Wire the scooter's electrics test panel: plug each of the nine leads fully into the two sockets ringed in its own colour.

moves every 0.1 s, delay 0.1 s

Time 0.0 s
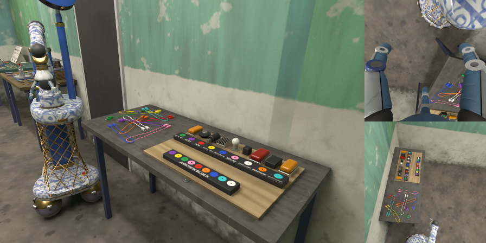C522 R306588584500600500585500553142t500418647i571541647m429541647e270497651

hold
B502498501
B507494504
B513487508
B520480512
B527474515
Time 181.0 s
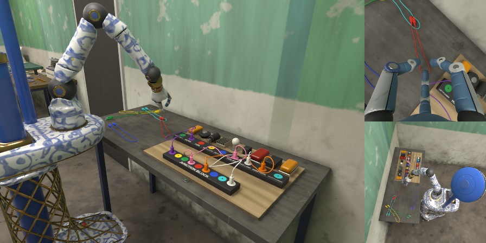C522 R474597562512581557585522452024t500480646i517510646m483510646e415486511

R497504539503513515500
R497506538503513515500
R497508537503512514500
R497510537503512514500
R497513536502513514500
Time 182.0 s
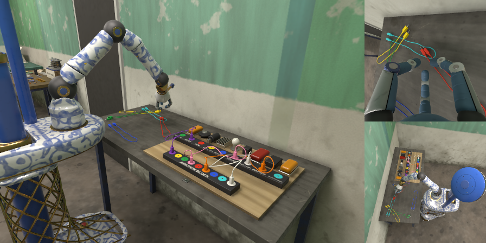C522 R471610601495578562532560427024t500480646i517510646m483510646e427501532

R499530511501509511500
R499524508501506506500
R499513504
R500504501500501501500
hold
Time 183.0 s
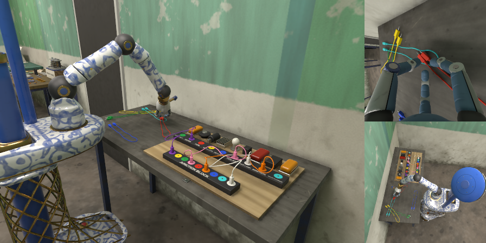C522 R470626608490577563511564424024t500480646i517510646m483510646e435515538

R501514506
R500511502
R500507500
R500505500m500501501
R497504500i500501501m500503502
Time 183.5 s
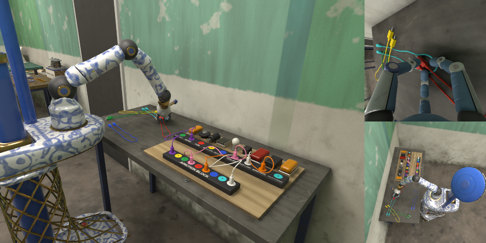C522 R470632611491577564511564424022t500480646i517509646m483508645e437520540

R494503500
R491503500i500503501m499505502
R491503500m497506503
R493502501i498504500m494507503
R496501501i496505500m493508504
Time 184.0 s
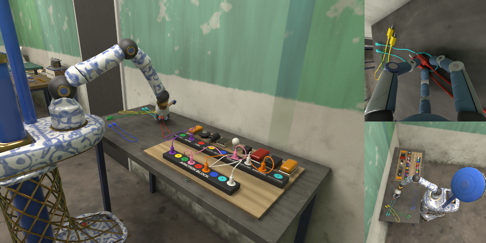C522 R468633610492577564511564424021t500480646i520507647m488506644e437519539

R499501504m492508504
R501501507i496505500m492507504
R500502509i496504500m492506503
R499504511m493506503
R499505511
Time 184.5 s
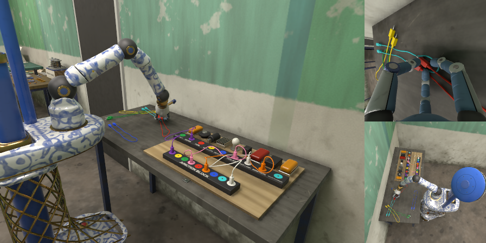C522 R468632612492577563511564424023t500480646i516511647m484510646e436519541

R499505510m494505503
R499505508i501501501
Ri502500501
Ri503500501
hold
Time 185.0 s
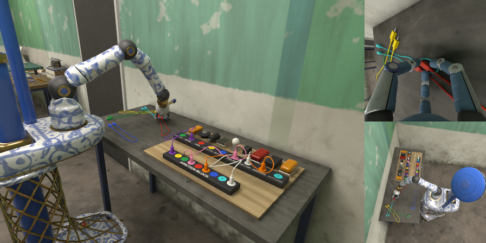C522 R468632615491577563511564424023t500480646i514511646m483510646e436520543

R499504503501499500500i504501501
R499500504501492500500i504501501
R499496504500485500500
R497495504500488500500m494504503
R496496502500495500500i500499500
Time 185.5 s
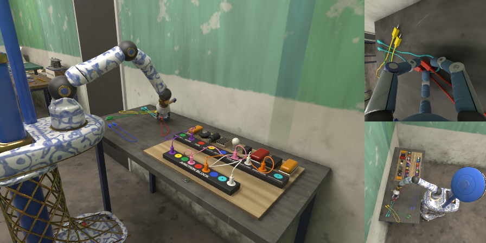C522 R468631616484577562519564426026t500480646i518511647m481513648e436522544

R497500501i499499500m499500501
R499504501m503497498
R500504500m505496498
Rm505497498
Rm504498498
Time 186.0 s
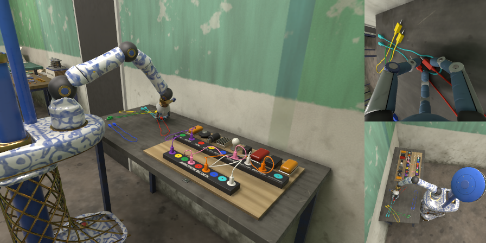C522 R466632617481577561523564427026t500480646i517510647m480511648e436523545

Rm503498498
Rm501499499
R500500500t500502500i497498499m502499500
R500504500t500504501i495497500m506496501
R500508500m503498501
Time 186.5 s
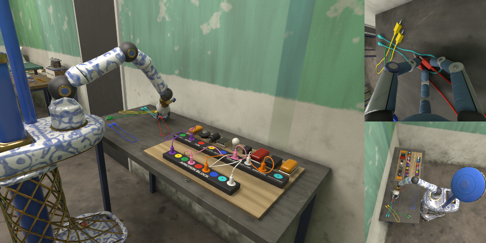C522 R466632617481577561523564427023t500481646i517510647m484509646e436523545

R500507500t500505500i496498500m504498500
R500506501t500506500i499500500m501502501
Rt500504498i495499498m505501499
R499505501t500507496i490496495m511498496
Rt500511494i484493492m517495492
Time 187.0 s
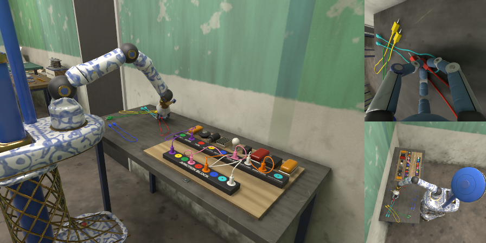C522 R467633616481577562522564427011t500488647i513505646m487503646e437524545

Ri484493492
R500504501t500510495
hold
Rm516496492
hold
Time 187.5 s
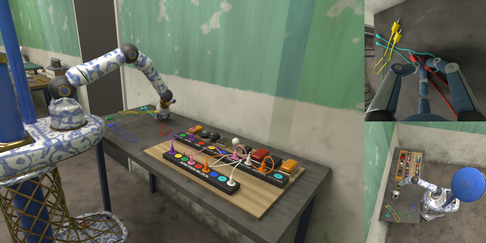C522 R467634616481576562522565427007t500490645i512504646m488501645e437524544

hold
hold
R500499501
R502495501
R505493501
R507494501
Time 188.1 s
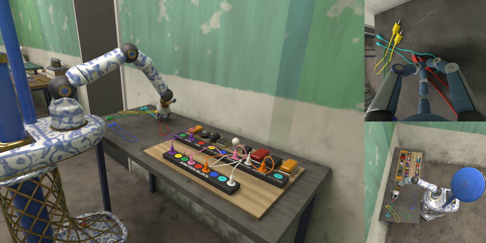C522 R467632617481577562523564427005t500493644i512504646m489501645e437524545

R509498502
R509502502
R506504501
R503504500
R502503500
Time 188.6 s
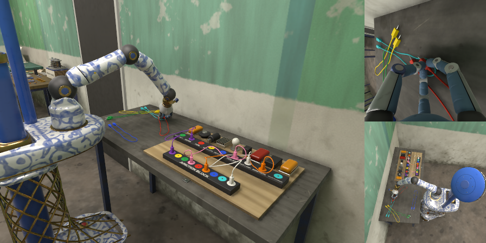C522 R471632617481577562523564427005t500493644i512504646m489502645e437526545

R501502500
hold
hold
Rt500504498i488495494m512497494
Rt500501499i496498498m504499498
R500502500t500499500i501500500m499500500
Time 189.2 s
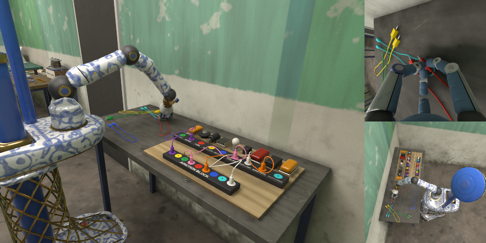C522 R471633617481576562523564427005t500493644i512504646m488502646e438527545

Rt500499500i501501500m499501500
Rt500498500i501501500m499501500
Rt500497500i502501499m499501499
R499501501t500493501i504503500m496503500
Rt500490502i505505500m496506500
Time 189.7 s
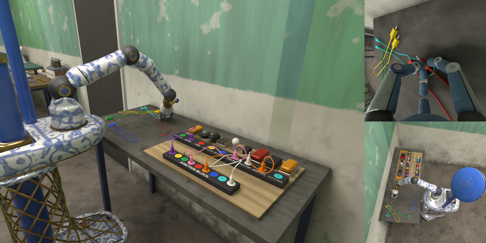C522 R471633617482577562523564427010t500491643i514505646m486503646e438527545

Rt500489503i504505501
Rt500494502i503505501m499504501
Rt500498501i502505501m499504501
Ri502505501
Rm499504501
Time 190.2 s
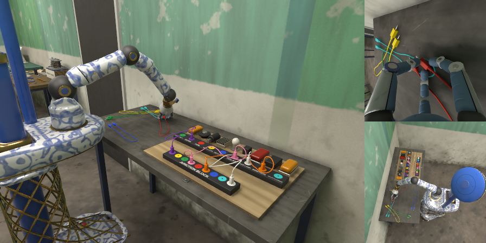C522 R471633618481577562523564427023t500480646i517509646m483508646e438527545

Ri502505501m499504501
Ri501505502m499505502
R500500499
R500498499i501505502
R501494499m498505501
R501489498
R502483494i500499500m499500500
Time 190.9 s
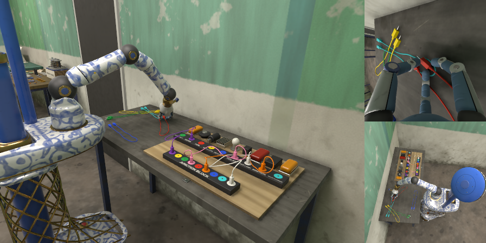C522 R471631617481577562522564427027t500480646i518513647m483512647e437526545

R503480489i499497499m500498499
R504479486m501497499
R504480486
R502488491i500499500
R501496497i500499500
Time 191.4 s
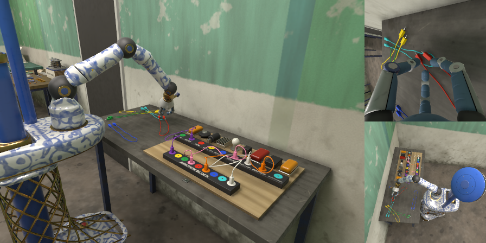C522 R473621611482577562523564427025t500480646i517511647m482511647e435518541

R500500500
hold
hold
R497504498500497500500
R495507496500495500500
R497505496
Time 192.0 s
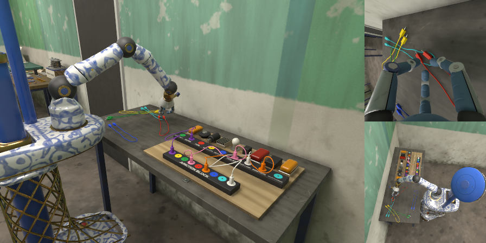C522 R473621611481577561524564427025t500480646i517510647m483510647e435518541

hold
hold
hold
R499505506
R498509512
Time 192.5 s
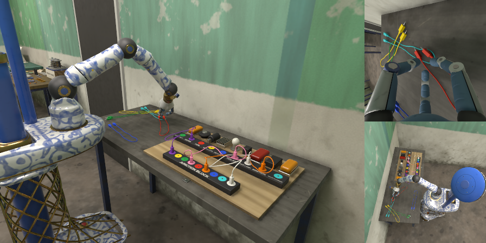C522 R472623610479577561526564428025t500480646i517510647m483510647e436518541

R497511515
R497511515
R498511514500500500500
R498511514
R499509509
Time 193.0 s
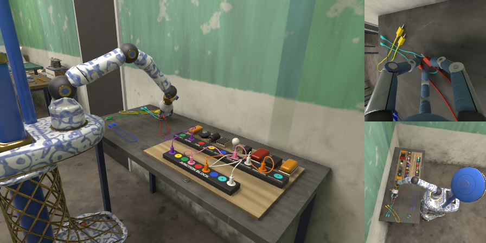C522 R471629618478577560526564428025t500480646i517510647m483510647e437524545

R500507503
R500505501
R499504501
R499502501
hold
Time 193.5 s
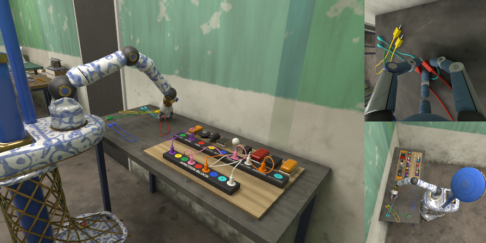C522 R470632620479577561526564428025t500480646i517510647m483510647e437528547

R500500500
hold
Rt500502500i497499500m502499500
R500502500500501500500t500508500i496497500m507496500
R500504500500502500500t500510500i496497500m504498500
R499504500500502500500t500504500i495498500m504498500
R499504500t500499500i495499500m500501500
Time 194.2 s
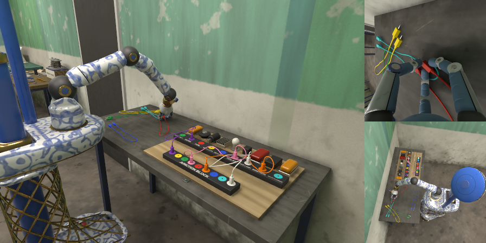C522 R470633620479577561525564427014t500486647i515507646m487507646e437528547

Rt500503499i496500499m503499499
R499504501t500508497i492498496m508497497
Rt500510496i491498495m509497496
Rt500507497i493499497m507498497
Rt500507497i492498497m507498497
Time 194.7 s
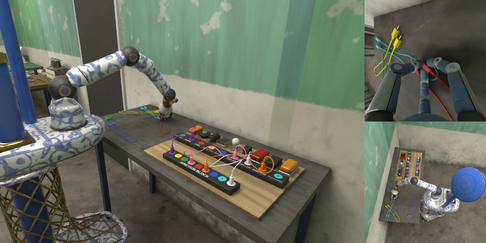C522 R470633620480577561524564427011t500487647i513505646m488505646e437528547

Rt500508496i491497496m508497496
R500501500t500509496i490497495m510497495
R500493499i489496495m511496495
R499482498t500510495i488495494m511495494
R499470496500497495500t500509495i487495493m512494493
